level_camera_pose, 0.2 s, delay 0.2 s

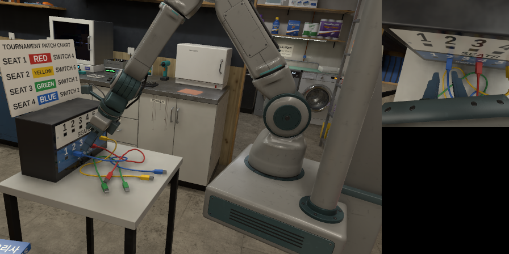R -277 353 764, -50 86 3, 4 0 100, 24. Base. Camera 453, 3 33 94, 100 -10 0
R431588441450586503504500600024 B500500500

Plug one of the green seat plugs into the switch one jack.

R434589439460591487468499595024
